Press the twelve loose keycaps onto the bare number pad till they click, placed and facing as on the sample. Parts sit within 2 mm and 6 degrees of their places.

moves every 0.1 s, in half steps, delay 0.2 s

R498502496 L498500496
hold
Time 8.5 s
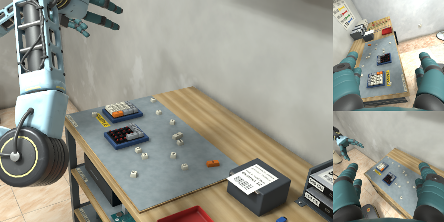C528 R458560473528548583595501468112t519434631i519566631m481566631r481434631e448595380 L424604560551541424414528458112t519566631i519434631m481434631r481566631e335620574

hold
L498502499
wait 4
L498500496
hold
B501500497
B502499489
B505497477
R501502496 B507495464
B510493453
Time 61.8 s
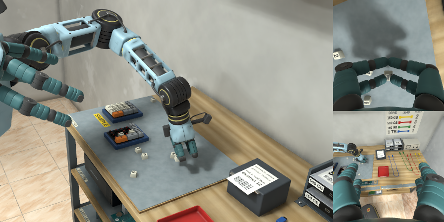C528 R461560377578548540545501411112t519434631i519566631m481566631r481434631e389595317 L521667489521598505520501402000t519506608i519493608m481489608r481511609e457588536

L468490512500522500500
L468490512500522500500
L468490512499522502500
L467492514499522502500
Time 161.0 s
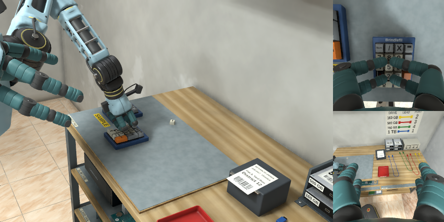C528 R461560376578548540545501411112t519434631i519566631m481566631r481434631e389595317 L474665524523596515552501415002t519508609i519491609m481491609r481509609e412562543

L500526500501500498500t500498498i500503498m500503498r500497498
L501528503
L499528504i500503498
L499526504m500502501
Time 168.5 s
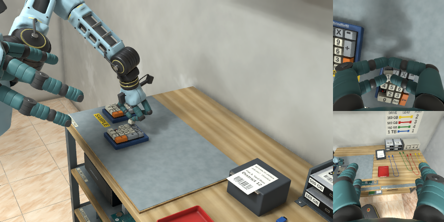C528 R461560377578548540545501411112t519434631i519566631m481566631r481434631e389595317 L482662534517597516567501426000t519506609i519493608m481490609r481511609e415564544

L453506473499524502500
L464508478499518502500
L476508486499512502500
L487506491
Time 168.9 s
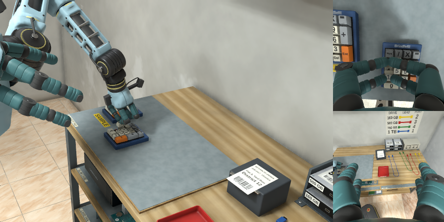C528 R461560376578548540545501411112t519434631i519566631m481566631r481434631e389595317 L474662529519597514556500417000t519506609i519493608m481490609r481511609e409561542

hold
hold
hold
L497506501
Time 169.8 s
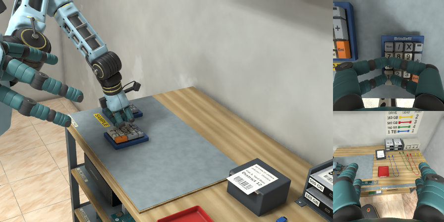C528 R461560376578548540545501411112t519434631i519566631m481566631r481434631e389595317 L471665528519597512552501414000t519506609i519493608m481490609r481511609e408560542

Lt500502500i500499500m500501499r500499499
Lt500506500i500496500m500498499r500502499
Lt500508500i500493500m500496500r500504500
Lm500496500
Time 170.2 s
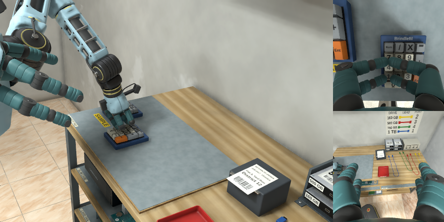C528 R461560376578548540545501411112t519434631i519566631m481566631r481434631e389595317 L471666528519597512552501414000t519507609i519492609m481490609r481511609e410561543

Li500496501m500497501
Lr500502501
L498494499502498497500
L498488499505498493500
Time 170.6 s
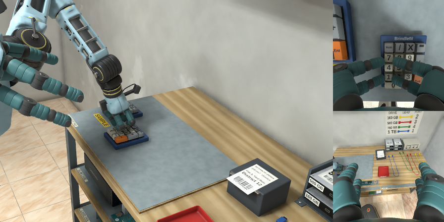C528 R461560377578548540545501411112t519434631i519566631m481566631r481434631e389595317 L471667528519597512552500414011t519514609i519486609m481486609r481513608e410561543

L498488499505500493500e478498497
hold
hold
hold
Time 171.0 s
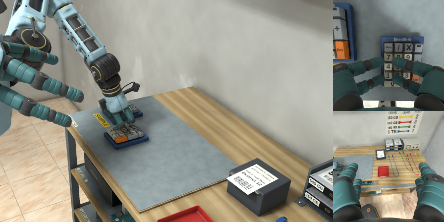C528 R461560376578548540545501411112t519434631i519566631m481566631r481434631e389595317 L472665527522597514552501415012t519514609i519486609m481486609r481515609e408561542

hold
L497502501499500497500t500495500i500505500m500505500r500495500
L499502502501500496500
L499502502502500494500t500495500i500505500m500505500r500495500
L499502502503500495500t500495500i500505500m500505500r500495500
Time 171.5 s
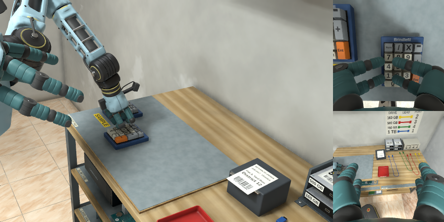C528 R462560376578548540545501411112t519434631i519566631m481566631r481434631e389595317 L472665528523596514552500414009t519512609i519487609m481488609r481513609e407562542

L500508500t500495500i500505500m500505500r500495500
L500514500i500505500m500505500r500495500
L500522500501500498500t500499500i500502499m500502499r500498499
L499526502t500498498i500504497m500503498r500497498
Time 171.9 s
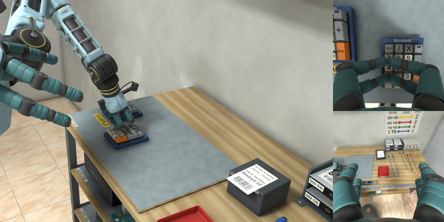C528 R461560376578548540545501411112t519434631i519566631m481566631r481434631e389595317 L472665528525596515552500414000t519506609i519493610m481493609r481507609e406562543

L501530503t500498498
L501530503
Li500503498m500501502r500499502
hold
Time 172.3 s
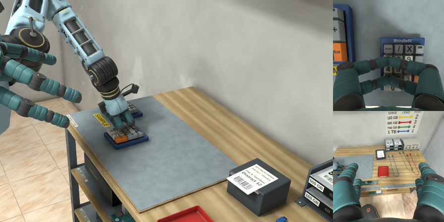C528 R461560376579547540545501411112t519434631i519566631m481566631r481434631e389595317 L472667528525596515552500414000t519506609i519494609m481495605r481506605e408563543

hold
L499522504t500499499m500500504r500500504
Li500502498
L499520504r500501504
L499512504m500499505
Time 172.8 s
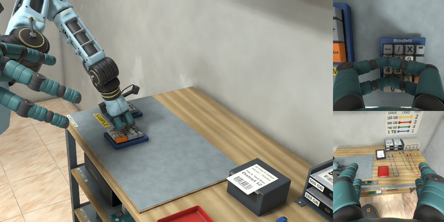C528 R461561376579547540545501411112t519434631i519566631m481566631r481434631e389595317 L472668528524596515552500414000t519506609i519494609m481494603r481506603e409564544

L499500504t500499499
L499480504r500502505
L504458512502498497500t500500499m500498504
L518440544502492497500t500507504i500494503m500492506r500508506e466466479
L535430580503484495500t500521510i500479509m500478511r500521511e472468481
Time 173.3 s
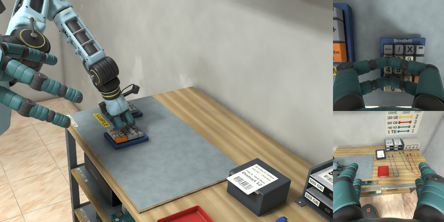C528 R461561376578548540545501411112t519434631i519566631m481566631r481434631e389595317 L472667528524596515552500414000t519506609i519493609m481494606r481507606e408563543

L548430618503476495500t500529511i500469511m500469512r500531512e483478486
L555432636505470493500t500526508i500472509m500473509r500527509e495488494
L544442634505468493500t500516503i500482504r500517504e498498499
L528456618505466493500i500492501m500493501r500507501
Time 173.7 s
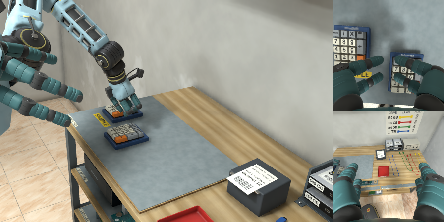C528 R461560376579548540545501411112t519434631i519566631m481566631r481434631e389595317 L477656539525595519558501419028t519523617i519479616m481477616r481523616e404558540

L505474593506466495500t500502500
L487488569506468495500
L480496544505476496500
L480500525505482496500r500499500
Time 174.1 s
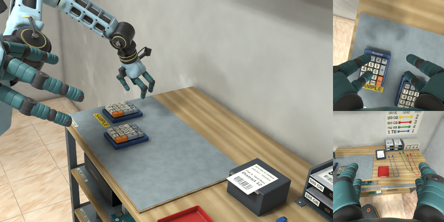C528 R462560377578548540545501411112t519434631i519566631m481566631r481434631e389595317 L483647561523594525573500431061t519539620i519462620m481461620r481539620e404558540

L488500511t500499500m500501500
hold
hold
hold
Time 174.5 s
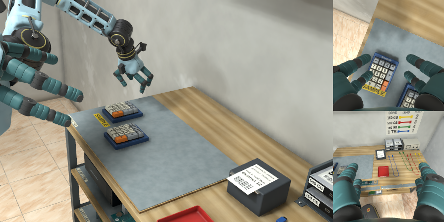C528 R461560377578548540545501411112t519434631i519566631m481566631r481434631e389595317 L481647567522593530581500441061t519539620i519462620m481461620r481539620e403557540

hold
hold
hold
hold
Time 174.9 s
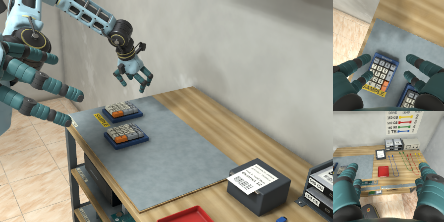C528 R461560377578548540545501411112t519434631i519566631m481566631r481434631e389595317 L481647567522593530581500441061t519538620i519462620m481462620r481538620e403557540

hold
hold
hold
hold
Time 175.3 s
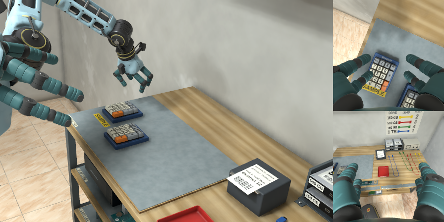C528 R461560377578548540545501411112t519434631i519566631m481566631r481434631e389595317 L481647567522593530581500441061t519538620i519462620m481462620r481538620e403557540

done
